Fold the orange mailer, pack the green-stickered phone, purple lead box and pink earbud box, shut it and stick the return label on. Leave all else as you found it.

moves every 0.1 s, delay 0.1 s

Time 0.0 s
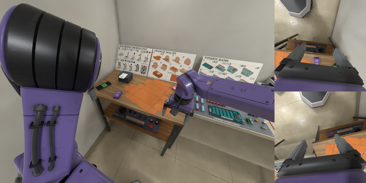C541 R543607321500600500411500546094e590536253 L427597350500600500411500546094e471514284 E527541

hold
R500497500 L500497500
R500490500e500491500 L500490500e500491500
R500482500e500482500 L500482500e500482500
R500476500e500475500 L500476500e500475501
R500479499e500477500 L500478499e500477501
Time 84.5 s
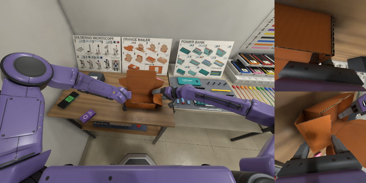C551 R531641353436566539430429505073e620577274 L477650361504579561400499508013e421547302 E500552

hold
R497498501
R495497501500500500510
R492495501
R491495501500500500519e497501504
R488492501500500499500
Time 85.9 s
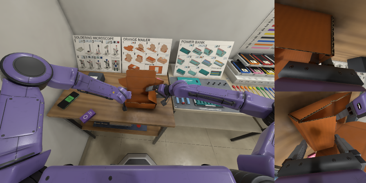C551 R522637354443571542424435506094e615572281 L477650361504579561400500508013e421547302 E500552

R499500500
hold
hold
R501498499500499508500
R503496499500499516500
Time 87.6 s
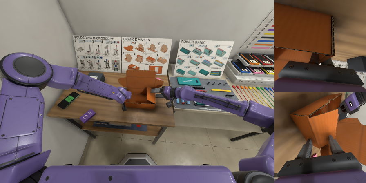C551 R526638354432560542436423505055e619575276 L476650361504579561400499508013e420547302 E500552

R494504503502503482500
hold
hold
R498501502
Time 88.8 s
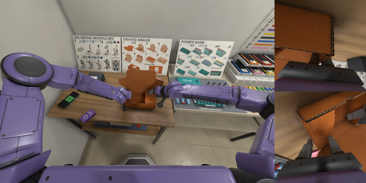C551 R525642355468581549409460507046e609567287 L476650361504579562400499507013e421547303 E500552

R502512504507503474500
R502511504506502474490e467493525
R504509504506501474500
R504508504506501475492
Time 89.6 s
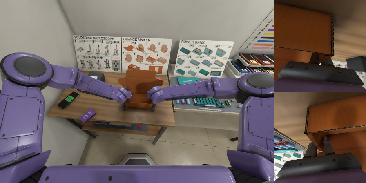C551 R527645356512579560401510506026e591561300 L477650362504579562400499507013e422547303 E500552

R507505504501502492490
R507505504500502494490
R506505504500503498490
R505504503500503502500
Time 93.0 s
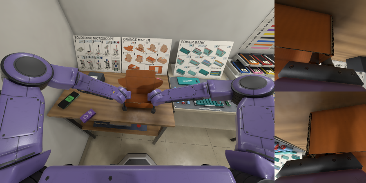C551 R528652357508580560400507504020e592565301 L476650362503579561400499507013e421547303 E500552

R498498504503503507500
R498496504504502506500
R499495504503501504481
Re505503498
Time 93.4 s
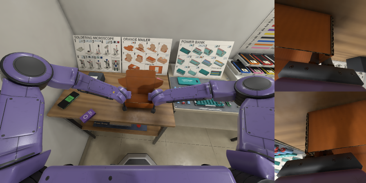C551 R528651357504580560400500507015e594565299 L476649361503579561400499507013e421546302 E500552

hold
hold
hold
hold
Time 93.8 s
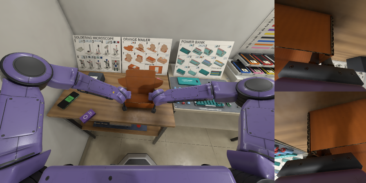C551 R528651357504580560400499507013e595566298 L476650361503579562400499507013e421547302 E500552

R499498502503500501500
R500498501
R501498501
R501498501503500501500
R501498501
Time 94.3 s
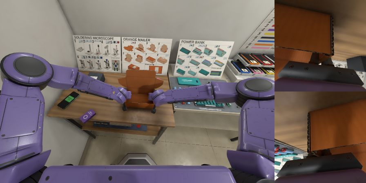C551 R529651357504579561400499507013e595566298 L476649361503578562400499507013e421547302 E500552

R501498501503500500508
hold
R500499502
R500503502502500499500
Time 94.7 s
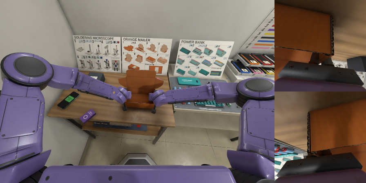C551 R529651357504579562400499507014e595566298 L477650361504579562400499507013e421547302 E500552

R500507501502500497500
R501509501502500494500
R502509501502500492500
R502510500502500492500
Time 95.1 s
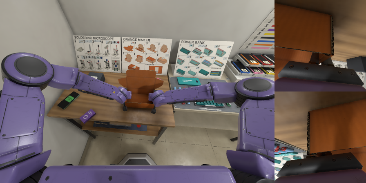C551 R529651358506578562400503506014e594566299 L476650361503579561400499507013e422547303 E500552

R502510500502501492510
R502510500502501493504
hold
R501509500502501496500
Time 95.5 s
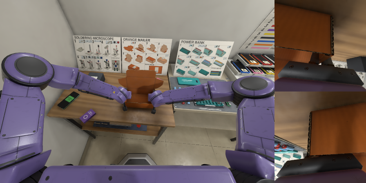C551 R529652357510578562400508506018e592566300 L476650361503579561400499507013e421547303 E500552

hold
R500505501502501501500
R499501501502502505500
R498496501502502508500
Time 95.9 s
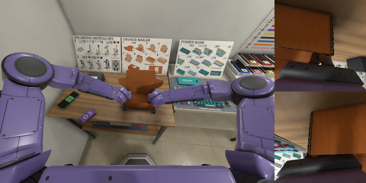C551 R529652357509578562400507505018e592565300 L477650361503579561400499507013e422547303 E500552

R498492501502501509500
R499492501502501507500
hold
hold
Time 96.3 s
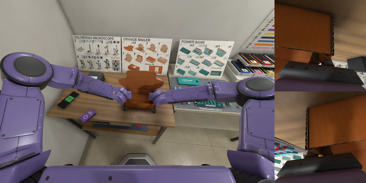C551 R529649357503578563400499507018e595565298 L477650361504579561400499508013e421546302 E500552

hold
hold
R500500500500500500482
hold
hold
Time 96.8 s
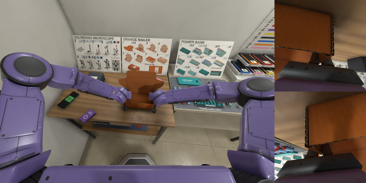C551 R529649357503578563400499507013e596565298 L477650361504579561400499508013e421547302 E500552

hold
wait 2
R495500498500498500500 L496500495500499500500
R490500496500496500500 L492500491500497500500
R487500495500494501500 L488500486500495500500
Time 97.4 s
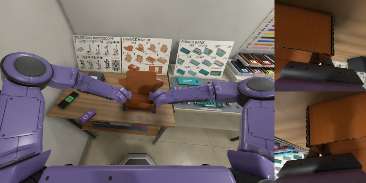C551 R529649357504578563400499507013e595565298 L476650360504579561400499507013e421546302 E500552

R485500495500494501500 L487500485500495500500
R487500495500494501500 L488500487500495500500
R489500496 L491500490
R492499496 L493499494500498500500
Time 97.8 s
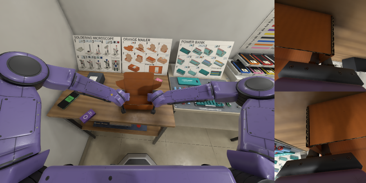C551 R525649356500578563400499501013e594565299 L472650356500579561400499501013e419545301 E500552

R494496496499498500517 L495496496499499500517
R496483492494499500500e504490496 L497484494494500500500
R499469487489500500500 L496470490489500500500
R508457482485502501500 L491459486484501500500e483467474
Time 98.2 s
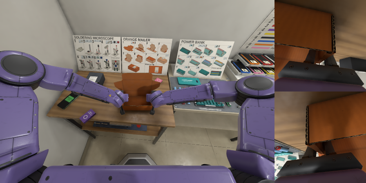C551 R523647354499579561400499499030e594562298 L471648354499581559400499500030e417541298 E500552

R518454478483505501510 L482457485482503500500e472471470
R535460477485508502500 L464467488483505500500e456484469
R550470479489511502527 L447479494486508501511e446498470
R561480488492514502500 L434490498488509502500e440510469
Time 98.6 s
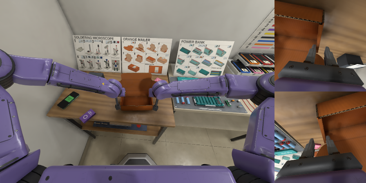C551 R529633348501588548400498505054e603554290 L464635351500590544400499503030e406534290 E500552

R565486499494515502515 L428496500489510502511e440517468
R564492516494515501500 L425498500490510503500e444522467
R558496532494515501500 L424498500490511503508e449524466
R542498549495515501500 L423499500490511503500e456524467
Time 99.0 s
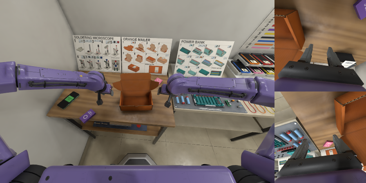C551 R548629348505591541402496520082e613556280 L442633351503594534401498514057e387540280 E500552

R524499562495516501500 L423499500490511503508e462525469
R510499569496515501500 L423499500490510503500e468525472
R503499573496515501500 L423499500490510503509
R501498574496515502500 L423498500490510503500
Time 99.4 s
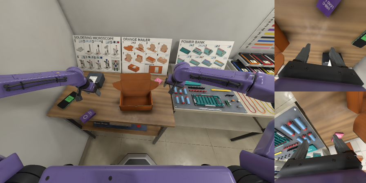C551 R557629366510593534407497536082e604556289 L419633351503597524404497526074e376548270 E500552

R497499572496515502500e442515542 L424498500490510503508
R484507562496515502500 L424497500490510503500
R469517550496514502500 L424499500490510503508
R456528539497514502500 L426506500490510503500
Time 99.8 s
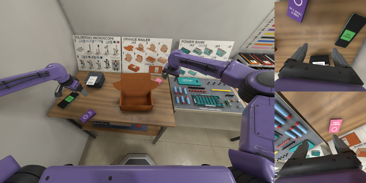C551 R555629388513595527414497551082e585561302 L395632351503599513407498537090e372552266 E500552

R452534530497513502500 L429514500490510503504e501513511
R463528519499510501500 L438524500491510503500e503515516
R478517510 L449528500492509503500
L467523499
